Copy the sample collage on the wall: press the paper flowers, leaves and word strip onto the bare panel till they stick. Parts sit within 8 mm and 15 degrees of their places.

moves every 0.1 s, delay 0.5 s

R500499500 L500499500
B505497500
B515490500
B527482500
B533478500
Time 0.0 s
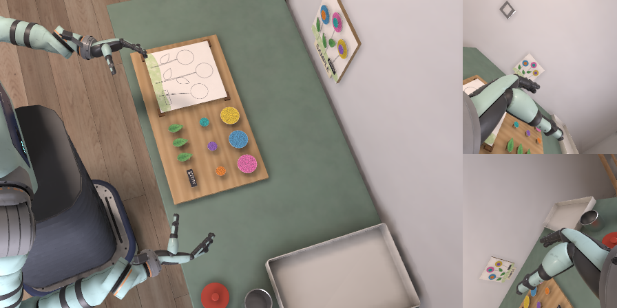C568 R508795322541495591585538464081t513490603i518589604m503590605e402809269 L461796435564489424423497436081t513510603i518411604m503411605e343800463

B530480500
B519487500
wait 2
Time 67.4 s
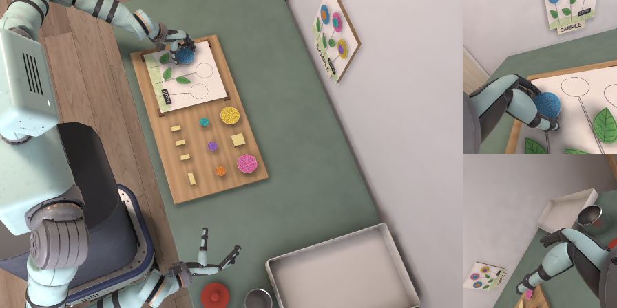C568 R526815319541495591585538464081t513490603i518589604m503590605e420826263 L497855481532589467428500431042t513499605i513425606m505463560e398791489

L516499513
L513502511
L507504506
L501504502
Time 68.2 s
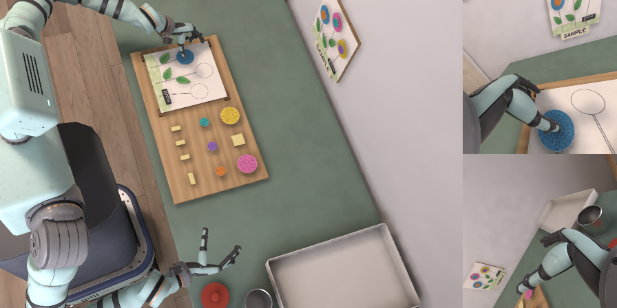C568 R526815319541495591585538464081t513490603i518589604m503590605e420826263 L505853488535589470428505431047t513501605i513420606m505463563e403791489

hold
Lt497501500
L499501499t497501500i500498500
L499495499
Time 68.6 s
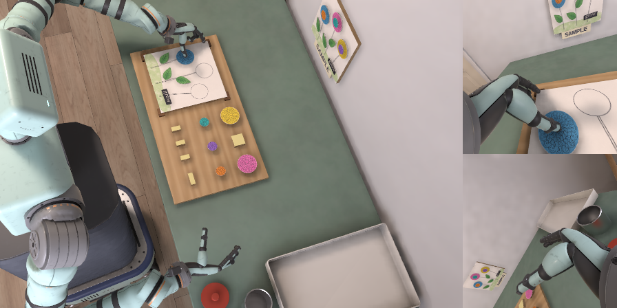C568 R525815319541495591585538464081t513490603i518589604m503590605e420826263 L505854488535589470428505431047t514501605i513420606m505463563e403791489

L500489497t497502500i500499500
L504486488t499501500e503496501
L508488476500500500500t501500500e508500499
L512490463
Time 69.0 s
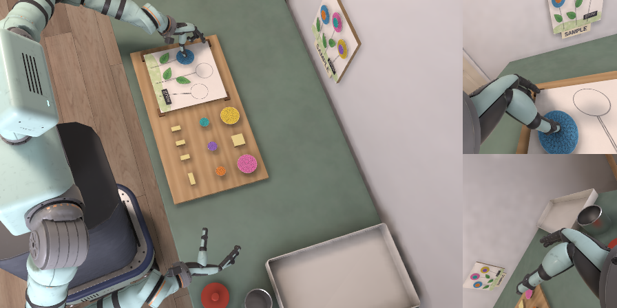C568 R525815319541495591585538464081t513490603i518589604m503590605e420826263 L505854488535589469428505431047t514501604i513420606m505463563e403791489

L515492455
L517493453
L517494452499500501500
L517496452
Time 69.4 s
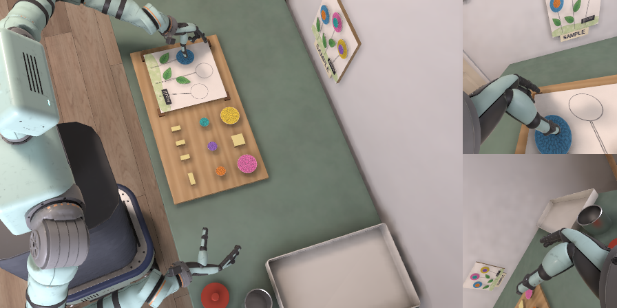C568 R525815319541495591585538464081t513490603i518589604m503590605e420826263 L507850483535589470428505431049t512503604i513419606m505463563e405790489

L516497453e528515481
L516497453e529513479
L517498452e529514476
L517499452499500500500e529513473
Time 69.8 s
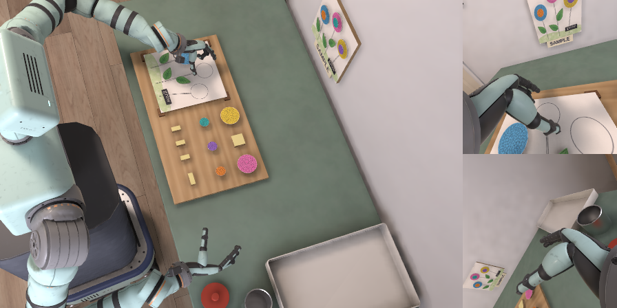C568 R526815319541495591585538464081t513490603i518589604m503590605e420826263 L516848463534589469428504431049t512502604i513419606m505463563e414798484

L516500452
L516500453
L516500453500500501500
L516501453499500501500e527504465
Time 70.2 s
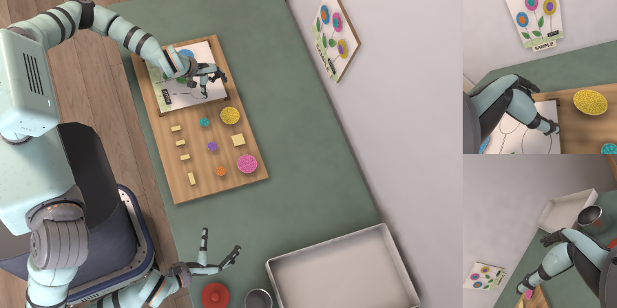C568 R526815319541495591585538464081t513490603i518589604m503590605e420826263 L524847442534589469428503431049t512503604i513419606m505463563e427805475

L516502453e526501464
L516502454
L516504455
L514505459500500500500
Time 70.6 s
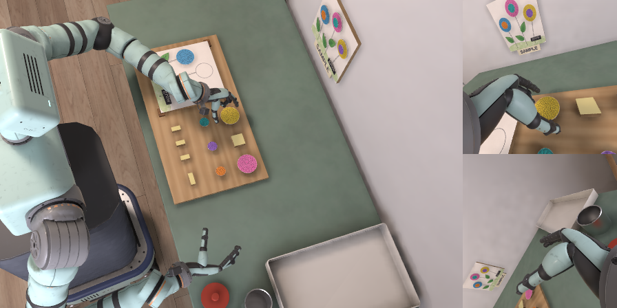C568 R526815319541495591585538464081t513490603i518589604m503590605e420826263 L533848421533589468428502431049t512503604i513419606m505463563e440810461

L511504465e515495467
L508504474499500500500
L505504484
L502501492
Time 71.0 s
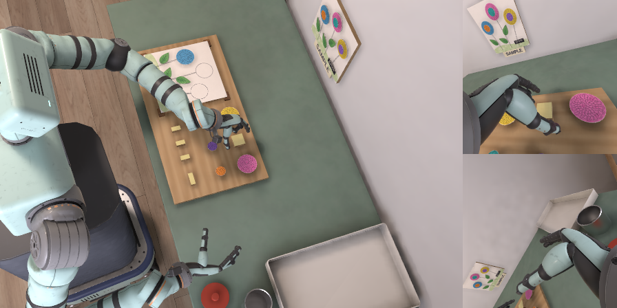C568 R526815319541495591585538464081t513490603i518589604m503590605e420826263 L542850400532589467428501431049t512503604i513419606m505463563e452810444

hold
hold
hold
hold
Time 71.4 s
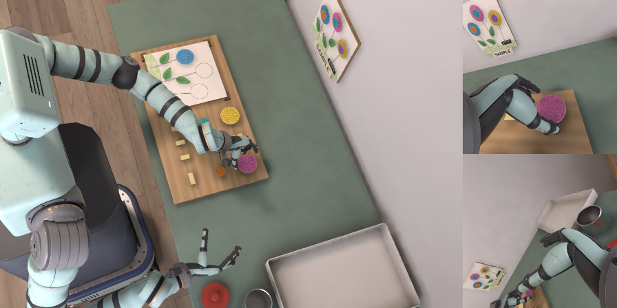C568 R526815319541495591585538464081t513490603i518589604m503590605e420826263 L547853388532589467428500431049t512503604i513419606m505463563e457809433

hold
L499499502
hold
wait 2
L498502501
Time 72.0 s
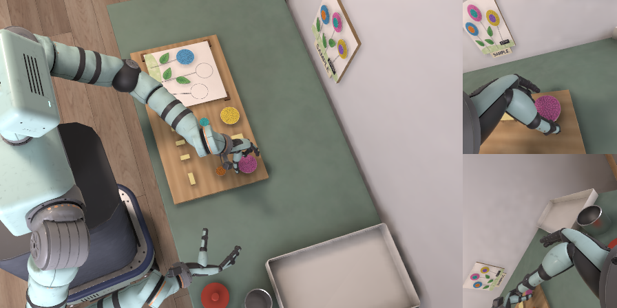C568 R526815319541495591585538464081t513490603i518589604m503590605e420826263 L547853388532589467428500431049t512503604i513419606m505463563e457809432

L498506500
L498507499
L497505499
L495502497
L493499496
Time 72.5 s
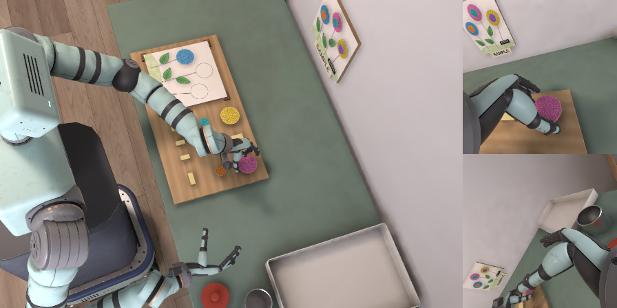C568 R526815319541495591585538464081t513490603i518589604m503590605e420826263 L547854388532589467428500431049t512503604i513419606m505463563e457809432

L494497497
L496497498
L497497499i499503500
hold
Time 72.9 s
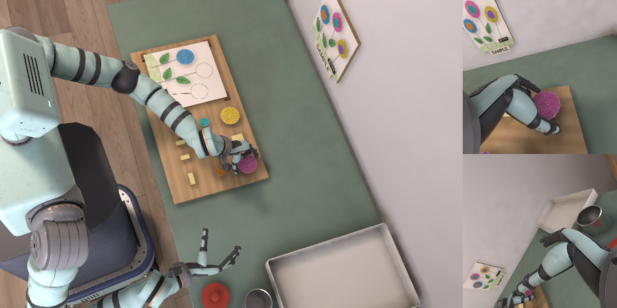C568 R526815319541495591585538464081t513490603i518589604m503590605e420826263 L547857387532589467428500431049t512503604i513419606m505463563e456810431

hold
hold
L501499502t500496500i500504500
L502498503t500494500i500506500
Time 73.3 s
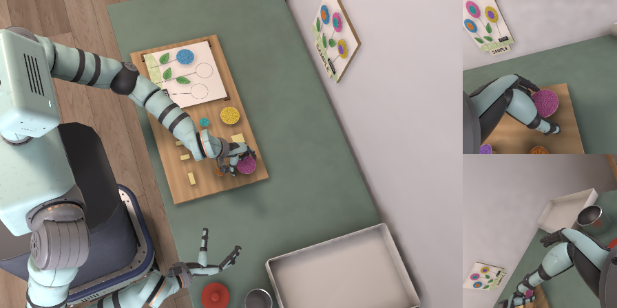C568 R526815319541495591585538464081t513490603i518589604m503590605e420826263 L545856386532589467428500431049t512503604i513418605m505463563e456811431

L501498502i500506500
Lt500498500i500502500
Lt500497500i500503500m500500499
Lt500498500
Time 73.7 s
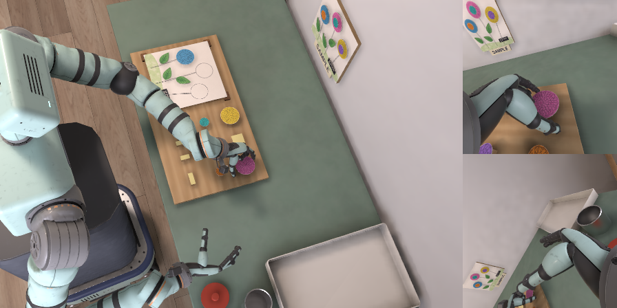C568 R526815319541495591585538464081t513490603i518589604m503590605e420826263 L545856386532589467428500431047t513502604i512420605m505463563e456811431

Lt500498500i500503500m500500499
Lt500498500i500503500m500500499
Lt500497500m500500498
hold
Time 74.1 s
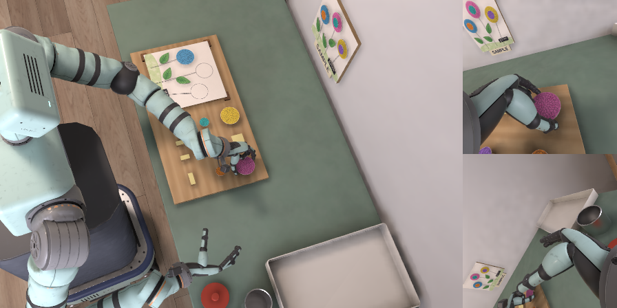C568 R526815319541495591585538464081t513490603i518589604m503590605e420826263 L546856387532589467428500431039t513496604i512427605m505463561e456811431

Lt500498500
hold
Lm500500501
L498498501
L498497501t501499500i501502500
L499497501
L499496501
L499494500
L499491500
L499490501
L499493501
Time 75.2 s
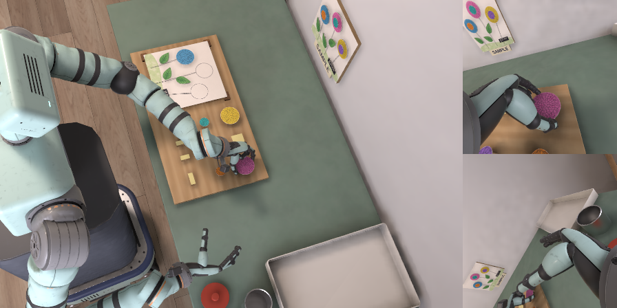C568 R526815319541495591585538464081t513490603i518589604m503590605e420826263 L546856387532589467428500431039t513496604i513427605m505463561e456811431

hold
hold
hold
L497496506500501500500e500498508
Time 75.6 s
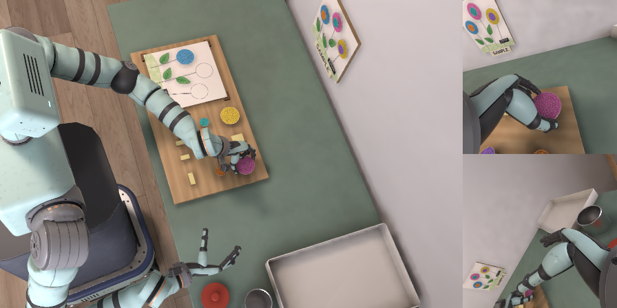C568 R526815319541495591585538464081t513490603i518589604m503590605e420826263 L546854387532589467428500431039t513497604i513427605m505463561e456810432

L495494512e498499515
L493494519e494501519
L490494526e490502524
L488494532e487502529
L487496536e486502531
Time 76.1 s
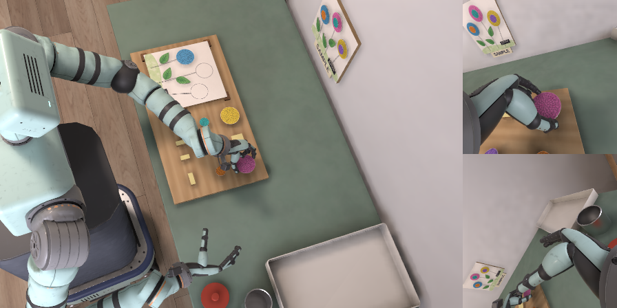C568 R526815319541495591585538464081t513490603i518589604m503590605e420826263 L546853387532589467428500431039t513497604i513427605m505463561e456810433

L487496537e484501532
L487496537e483499531
L487497538e482497530
L487498538e481496528
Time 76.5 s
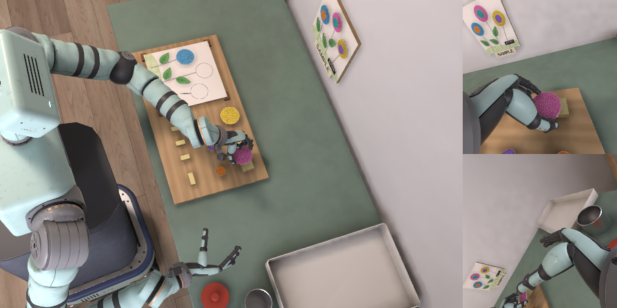C568 R526815319541495591585538464081t513490603i518589604m503590605e420826263 L542850396532589467427500431039t513497604i513427605m505463561e451811444

L487498537e481494527
L486499537e480493526
L487499537e480493525
L487499538e480492524
